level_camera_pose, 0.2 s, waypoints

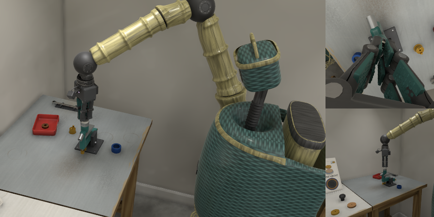R -207 831 1190, 0 100 0, -63 0 78, 6. Camera 1033, 7 54 84, 99 -13 0
R448708548500600500437500578006

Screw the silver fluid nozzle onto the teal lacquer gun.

R448708547500600501437499577021
